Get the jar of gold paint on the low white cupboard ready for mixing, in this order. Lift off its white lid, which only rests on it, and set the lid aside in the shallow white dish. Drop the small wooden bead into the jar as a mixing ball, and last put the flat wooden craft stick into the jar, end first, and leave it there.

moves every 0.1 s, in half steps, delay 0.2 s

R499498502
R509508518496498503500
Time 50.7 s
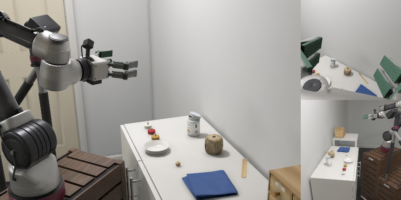C520 R476576557572508569568513428112

R524524544491496509500
R538540569487494516500
R547550583484494519500
R552554587483494520500
R553554590483494520500
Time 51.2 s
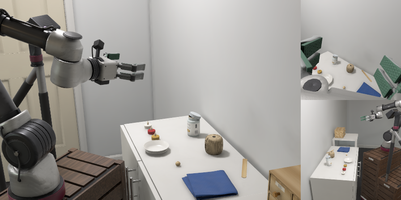C520 R483582566568517571570514430112

R553554590483494520500
R553556590481494519500
R553556590481494519500
R552554592483494520500
R552554592484494519500
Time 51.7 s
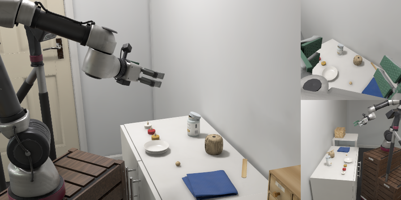C520 R497597588560539570571515431112

R553554590484492519466
R553554590483492520500
R553554590481494519500
R553552590482494518500
R553552590484494519500
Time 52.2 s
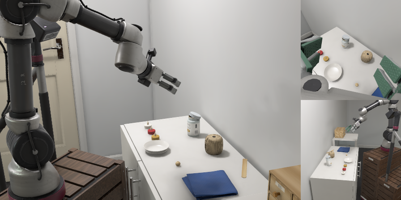C520 R509610608548557567572518433112

R553554590484494519500
R553554590484494519500
R552552587484494519500
R552552587484494519500
R552552587482494518500
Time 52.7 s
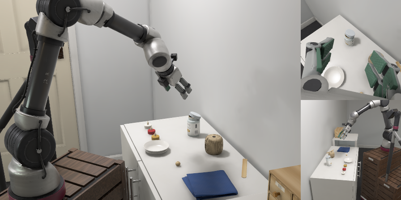C520 R525625632531575558573521435078

R552554587484492519500
R553554586484492519500
R553552586485494517500
R546546580485494515500
R541540568488494514500
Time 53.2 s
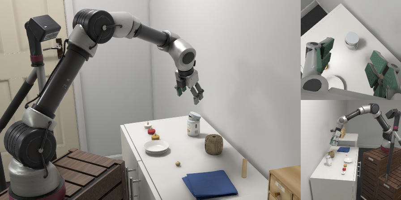C520 R538638652515586548573523436078

R528526546493496510500
R511512522
hold
hold
hold
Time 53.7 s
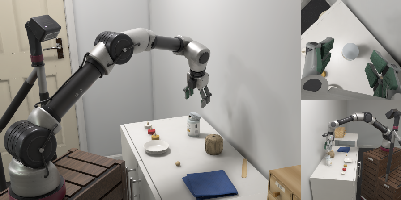C520 R547647666504592540573525436078

hold
hold
R496494498
R494492499
hold
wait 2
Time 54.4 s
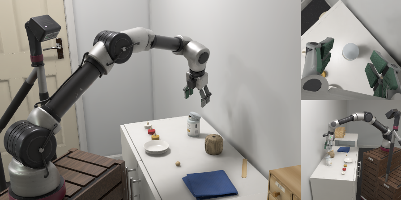C520 R547647666504591541573525436078

R500520504500502500500
R502546510499504502500
R502564514499506502500
R502560517501506503500
R501552516
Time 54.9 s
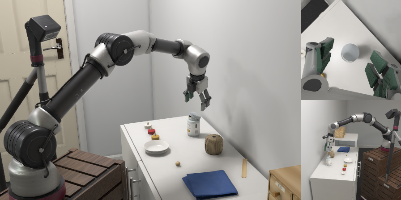C520 R547653667504592540571526435078

R501542516500504500500
R498528512
R498518508
R499506502
hold
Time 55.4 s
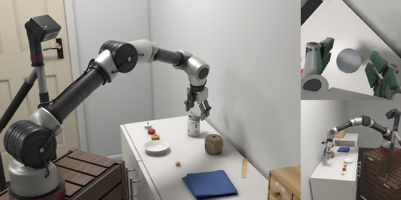C520 R548665671504592540569526433078

hold
R497496501500500500469
hold
hold
hold
hold
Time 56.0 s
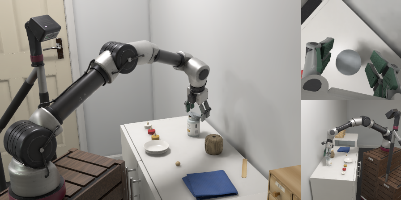C520 R548666672504592540569526433078

hold
hold
hold
R493468492
R484444483501498498500
R458444465498494495500
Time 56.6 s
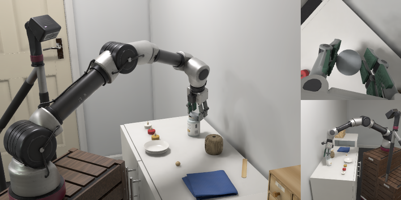C520 R548666672504592540569526433052

R431470446496488491500
R412488434495484488500
R410498431495482488500
R409506433493482487500
R410512434493482487500
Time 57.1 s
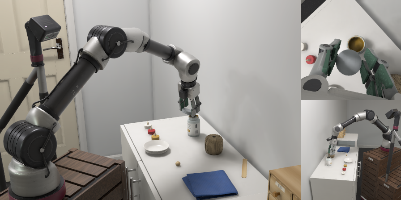C520 R536657662507592539575521437052

R412518434493482487500
R414526435493482487500
R416534436493482487500
R420540441495482488500
R434544450494484490500
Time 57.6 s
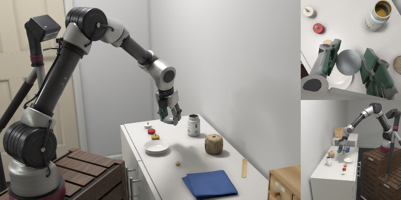C520 R514662646512592536586509449052

R449542460496488491500
R469524477
hold
hold
R497498501
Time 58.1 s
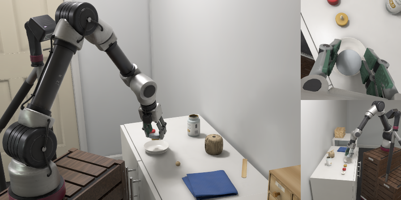C520 R499672635515593535592500460052

hold
R499510502
R504532505
R506548505
R503550504
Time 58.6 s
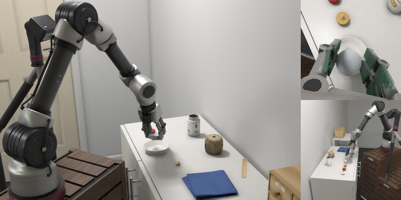C520 R499673635515593535592500460052

R499538502
R497526501
R498514499
hold
R498498499498500499510
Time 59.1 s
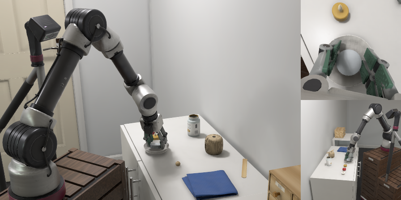C520 R500683636515593534592500460052

R497496501498500499508
hold
hold
hold
hold
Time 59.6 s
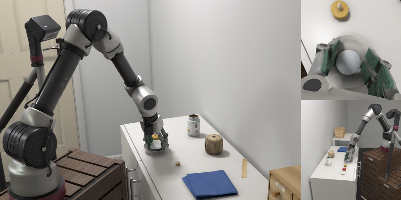C520 R500685636515593534592500460058

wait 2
R496464495
R500434487
R517426459499502502500
R534448430494506503488
R549472410491508504500
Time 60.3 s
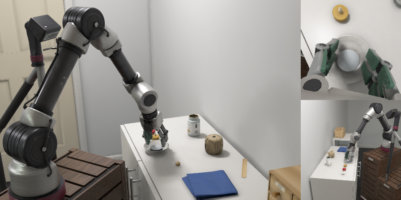C520 R500679635515593534592500460060

R552488403491510504500
R554502400491510504500
R553506401489510503500
R548508412490508502500
R538506430492506503500
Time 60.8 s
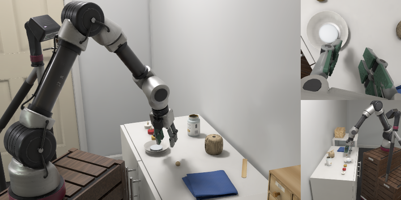C520 R510672616514595529589501455048

R522504457495504502500
hold
hold
hold
hold
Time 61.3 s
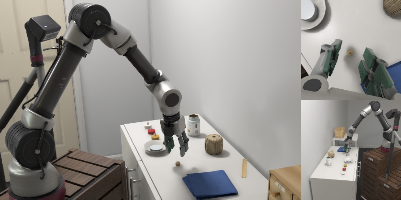C520 R520674599512597523587501450048

hold
hold
hold
R503524504
R507550508501502498490
R508562511
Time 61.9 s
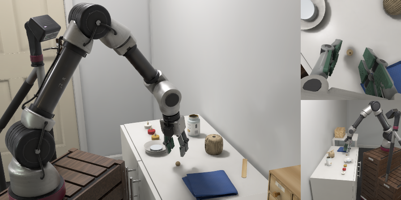C520 R520674599513597522587500450048

R506550510
R503536508
R502524505500500500500
R499510502
hold
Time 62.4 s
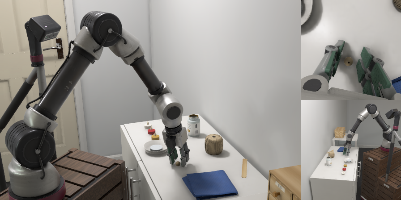C520 R522687602513597522586500449038

R498504499501500498490
R498504499501500498490
R497504501500500500482
hold
hold
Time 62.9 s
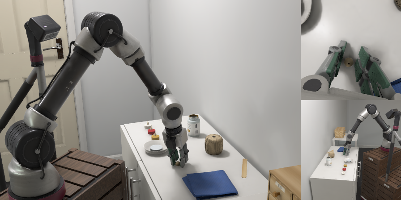C520 R522688602513597522586500449030

hold
hold
hold
hold
R498504499501500498493
R498504499501500498504
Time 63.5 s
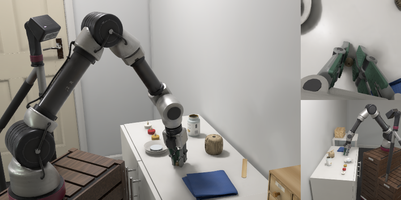C520 R522688602513597522586500449018

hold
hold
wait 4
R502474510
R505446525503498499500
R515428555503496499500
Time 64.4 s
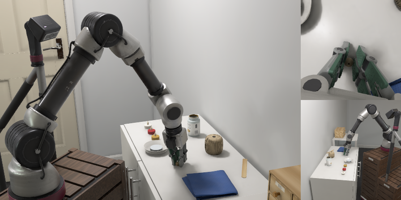C520 R522688602513597522586500449018

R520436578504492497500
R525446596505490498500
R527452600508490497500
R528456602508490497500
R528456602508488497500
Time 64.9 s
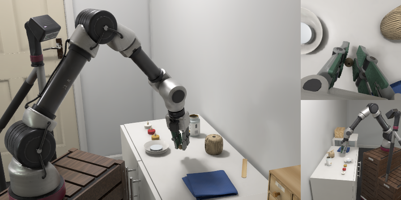C520 R525676614513596524588500453019

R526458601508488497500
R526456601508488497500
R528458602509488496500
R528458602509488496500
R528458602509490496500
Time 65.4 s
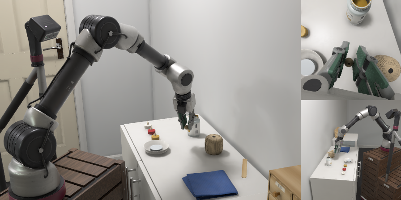C520 R534664642512594531593501462020

R527458600508490497500
R524462589506490497500
R518468570506492497500
R510480541
R502490514503498499500
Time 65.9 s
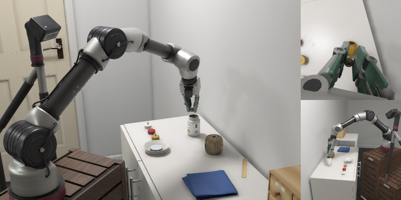C520 R542655667511592537596500471018

R497496501
hold
hold
R498522499
R499546497
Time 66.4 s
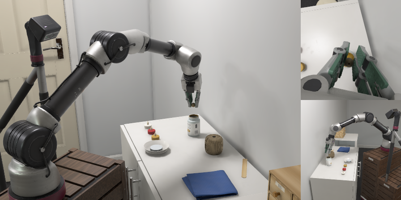C520 R544653673511591539596500473018

R499552497
R496534498
R496516498
R496504498500500500528
R498496499
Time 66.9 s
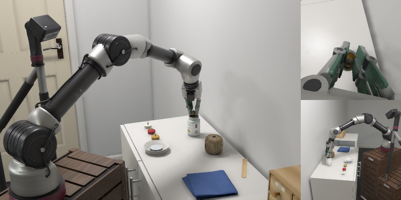C520 R544662673511591539596500473018

hold
hold
hold
hold
hold
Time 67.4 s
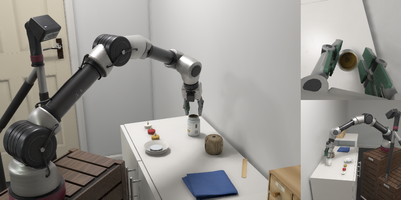C520 R544663672511591539596500473046

hold
hold
hold
hold
hold
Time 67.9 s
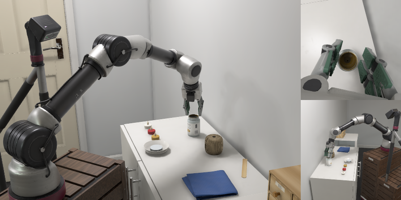C520 R544663672511591539596500473046

R506478480
R513464457
R525470425
R532492406
R539506394497500501500
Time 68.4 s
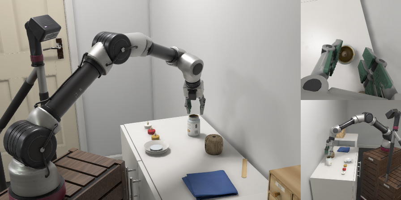C520 R546660669511591539596500473046

R539508394
R537512393496500500500
R540512392
R539510394497500501500
R540512392497500501500
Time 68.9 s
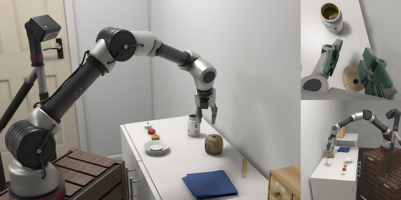C520 R556661641511592538596500473046

R537510393496500500500
R537512393
R539512394497500501500
R539512394497498501500
R539512394496498500500
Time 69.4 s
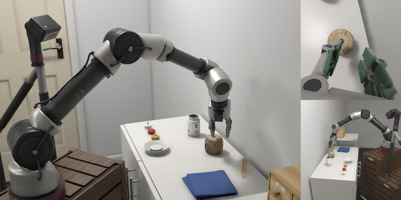C520 R565665613510593536596500473046

R539514394
R539518394497500501500
R537522398497500501500
R530526412
R522528431
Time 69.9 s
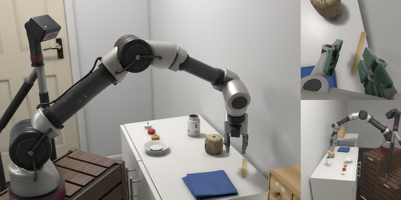C520 R575670586509593535597500474046

R513518462498500499500
R505504487
R498496499
hold
hold
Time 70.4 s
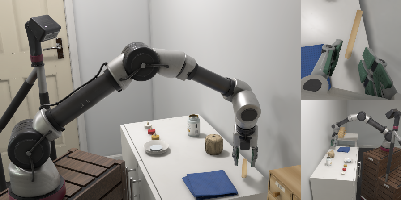C520 R580675575509594534597500475046

R499520511
R502546519498500499486
R501558523
R502548519
R500534513
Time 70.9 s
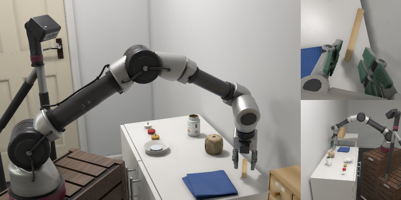C520 R580679576509594533597500475046

R500522509
R500508504
hold
R499502502500500500480
hold
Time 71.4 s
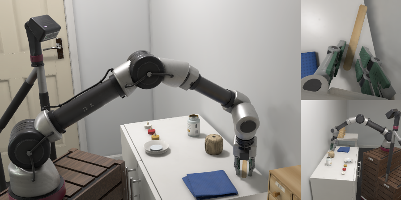C520 R581687579509594533597500475032

hold
R496502500
hold
R496502500503500499495
hold
